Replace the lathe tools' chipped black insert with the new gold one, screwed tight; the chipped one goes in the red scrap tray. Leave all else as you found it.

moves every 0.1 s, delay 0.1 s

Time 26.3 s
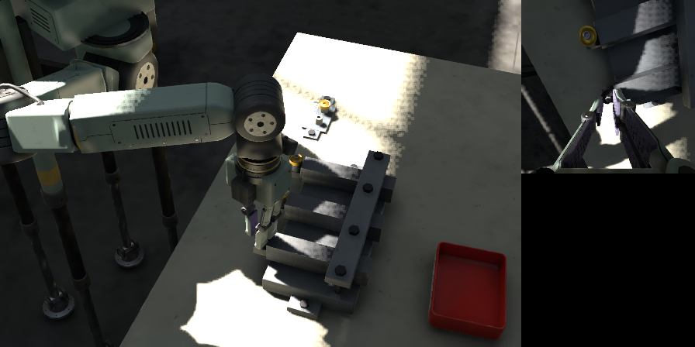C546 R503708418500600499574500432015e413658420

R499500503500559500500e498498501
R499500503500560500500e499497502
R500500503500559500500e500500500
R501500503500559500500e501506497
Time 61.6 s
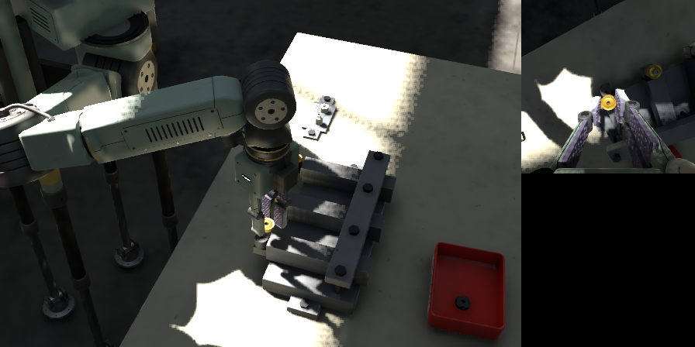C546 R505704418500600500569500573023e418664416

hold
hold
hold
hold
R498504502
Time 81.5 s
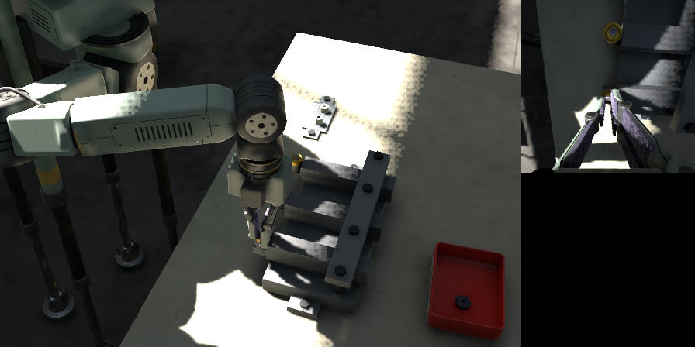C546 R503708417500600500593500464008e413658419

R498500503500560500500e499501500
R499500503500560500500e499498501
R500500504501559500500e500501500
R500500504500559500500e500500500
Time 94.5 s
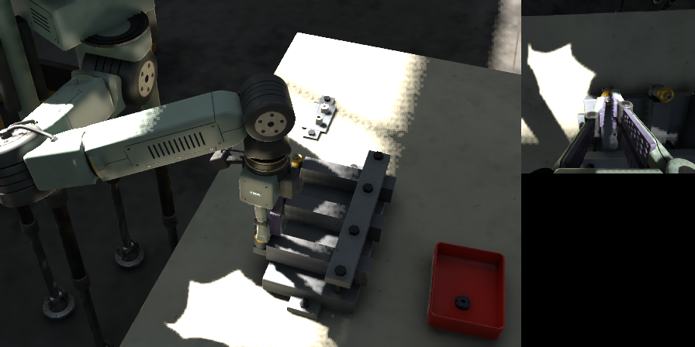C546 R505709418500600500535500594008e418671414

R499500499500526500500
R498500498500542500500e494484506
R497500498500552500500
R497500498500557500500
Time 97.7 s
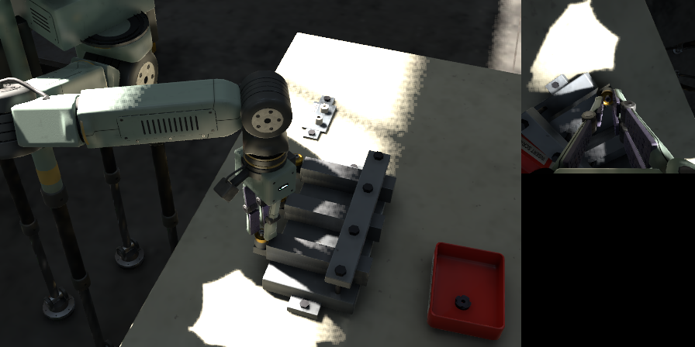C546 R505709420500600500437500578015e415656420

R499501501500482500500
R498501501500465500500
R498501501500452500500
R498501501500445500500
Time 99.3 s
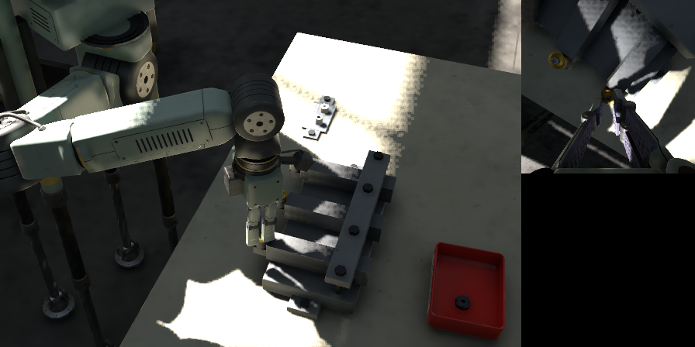C546 R502709418500600500543500410015e414667416

R503500498500441500500e503503498
R503500498500440500500e502497500
R503501499500440500500e503500499
R503500500500441500500e503498500
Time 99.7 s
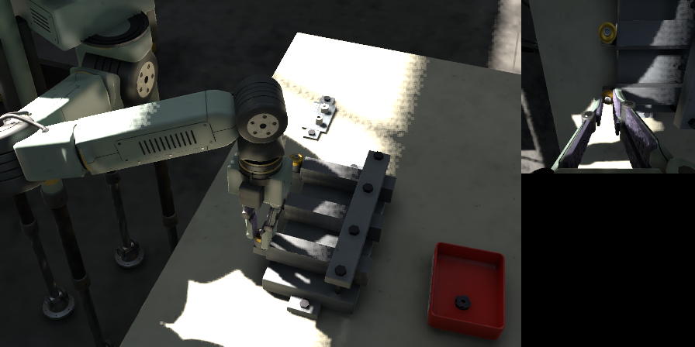C546 R504709417500600500598500478015e415667415

R503500501500440500500e503501499
R503500501500441500500e502498500
R503500502500440500500
R502500503500443500500e505512495
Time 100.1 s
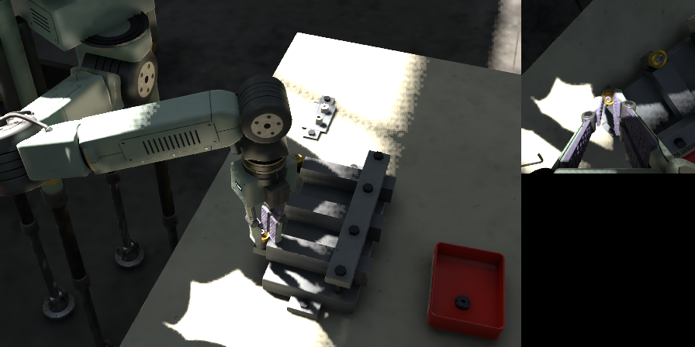C546 R505709418500600500579500561015e416667415

R501501502500464500500
R500500500500487500500
R500500500
hold
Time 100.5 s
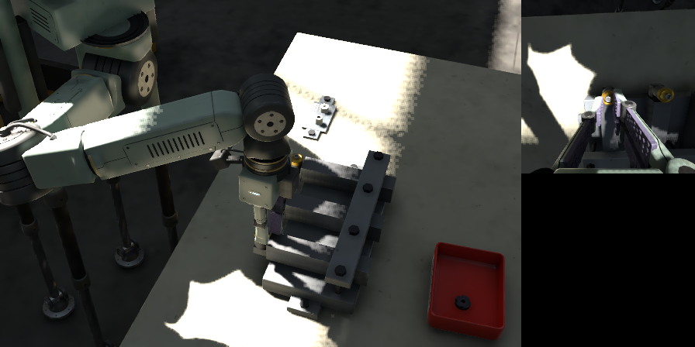C546 R505709418500600500536500593015e418670414

R500501500500500500484
hold
R500500500
hold
hold
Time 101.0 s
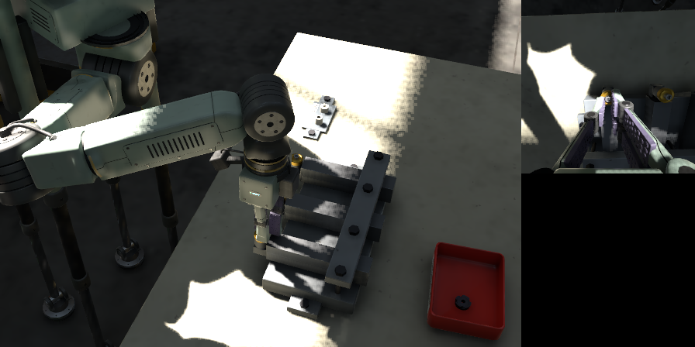C546 R505709418500600500535500594009e418670414

hold
R500500500500503500500
R500500499500518500500
R499500498500534500500
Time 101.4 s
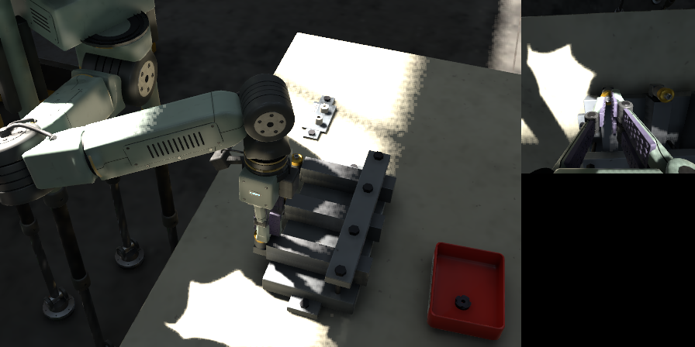C546 R505709418500600500537500593008e418670414

R498500498500547500500
R498500498500554500500e493479509
R497500499500556500500
R497500499500557500500
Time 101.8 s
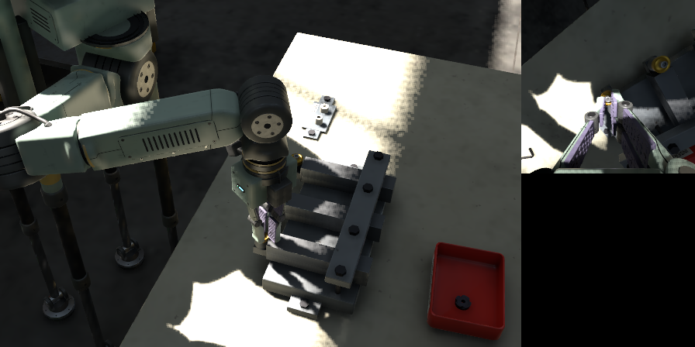C546 R505709418500600500585500552008e416664416

R497500500500558500500e497490505
R497500501500557501500e497495503
R497500501500557500500e497502500
R497500502500557500500
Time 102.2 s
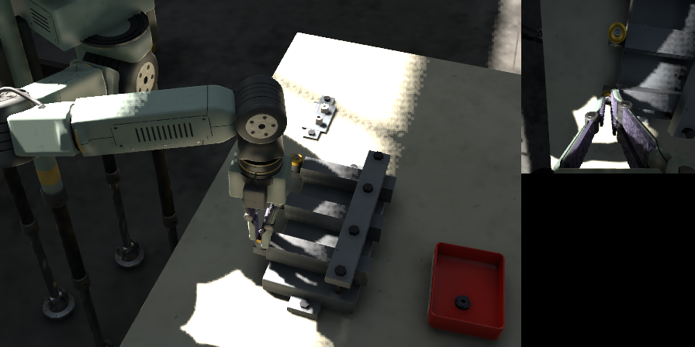C546 R503709417500600500595500470008e414658419

R498500502500557500500e498501500
R498500503500557501500e499502499
R499501503500557500500e499503499
R499501503500558500500e500503499
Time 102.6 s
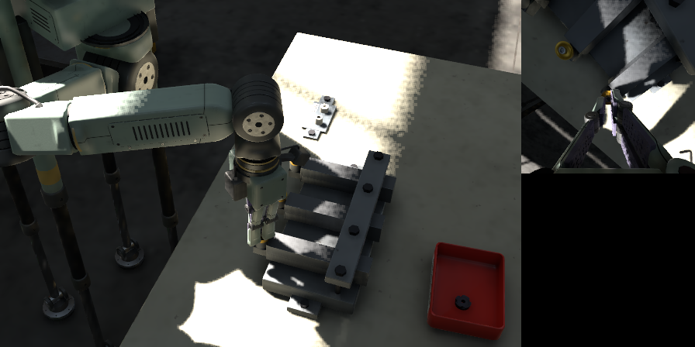C546 R502709418500600500541500409008e412659419

R500501503501557500500e499499501
R501501503501557500500e501498501
R502501503500557501500e501496501
R502501503500558501500e503502498
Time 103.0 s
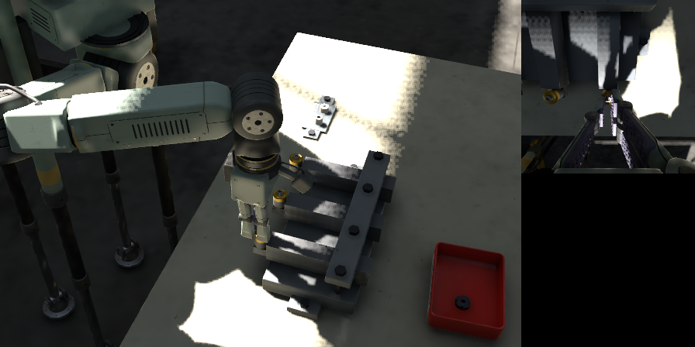C546 R502709420500600500458500409008e412658420

R503501502500557500500e503500499
R503501502500556500500e503502498
R503501501500556500500e504504497
R503501500500552500500e503503498
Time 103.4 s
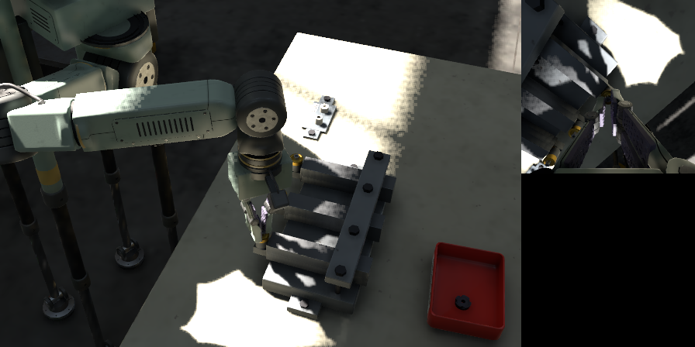C546 R503709421500600500404500473008e413658419

R502501500501534500500
R501501500501513500500
R500501500500503500500
hold
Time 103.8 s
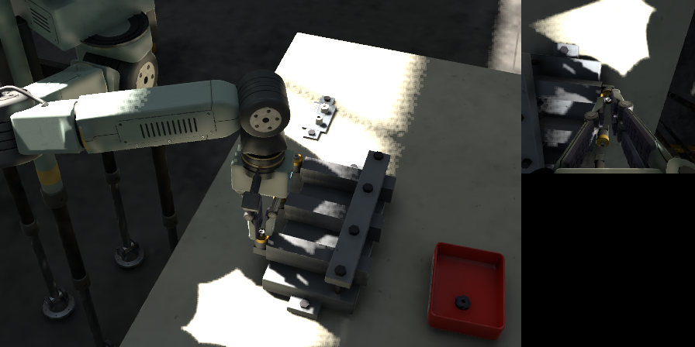C546 R504709421500600500402500522008e415658419

hold
R500500500500500500540
R500498500500500500540
R500495500500500500540
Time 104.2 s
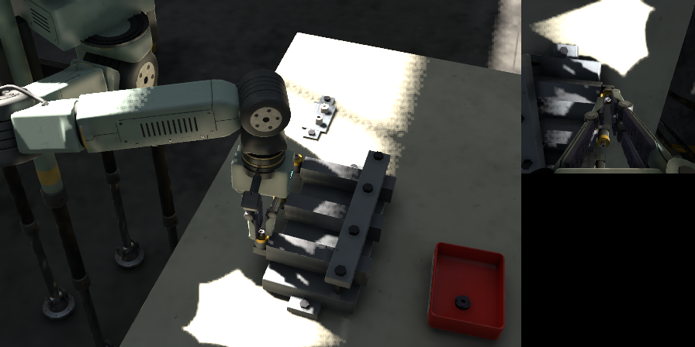C546 R504709421500600500403500523009e415658419

R500491499500500500540
R500484499500500500540
R499476500500500500540
R497469504500500500540
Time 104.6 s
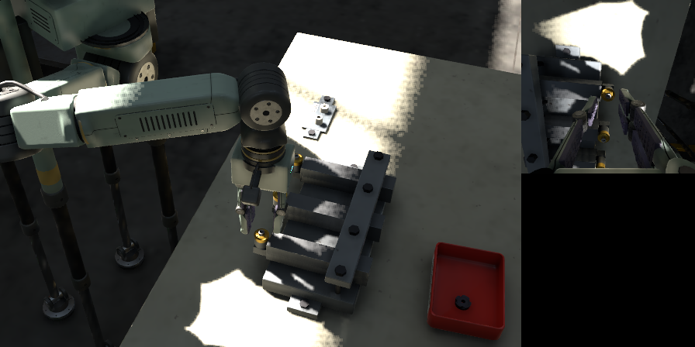C546 R504705421500600500403500523039e415656420

R494465507500500500540
R490466512500499500540
R486469517500500500540e491489509
R482474522500500500540e487492509
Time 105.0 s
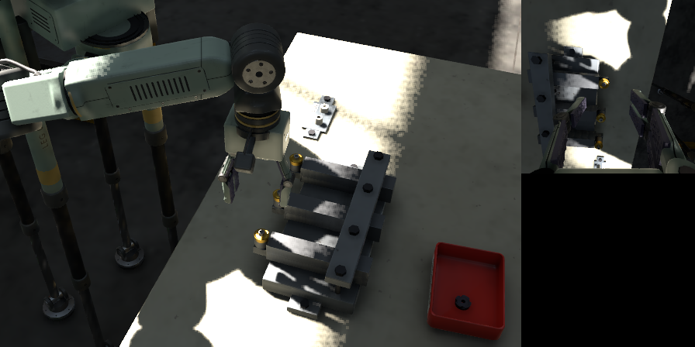C546 R501690424500600500403500522075e413650423

R480479524501500500536e485495509
R482485522e489502503
R485490519e494509497
R489495513e496508497
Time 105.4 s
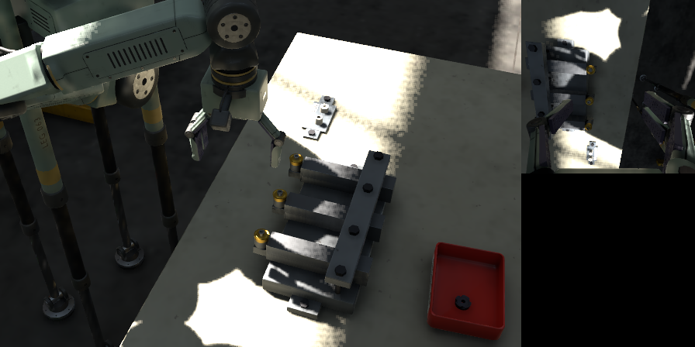C546 R493681433501600500403501523110e408648426

R493497508e498503499
hold
hold
R500501500
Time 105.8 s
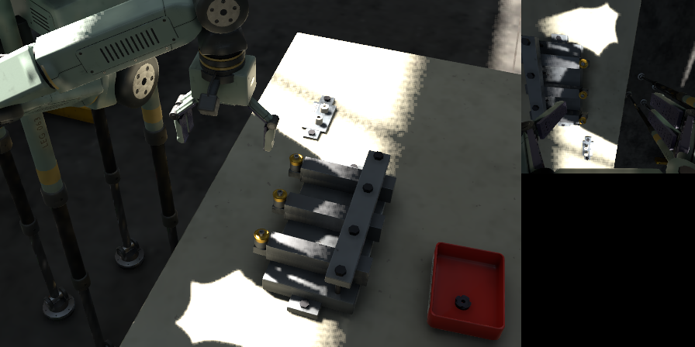C546 R490679437500600500403500523120e406650426

hold
hold
hold
hold
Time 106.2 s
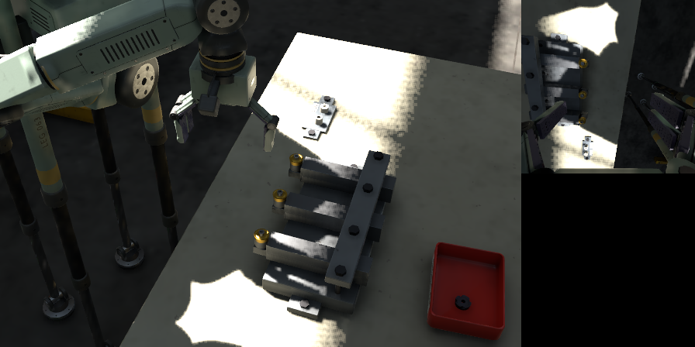C546 R490679437500600500403500523120e406650426

hold
hold
hold
hold
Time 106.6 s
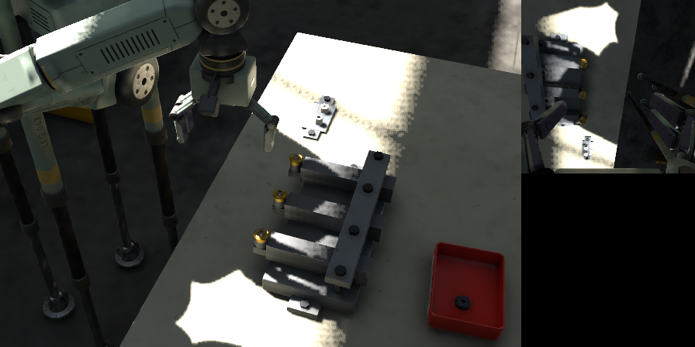C546 R490679437500600500403500523120e406650426

hold
hold
hold
hold
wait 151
done
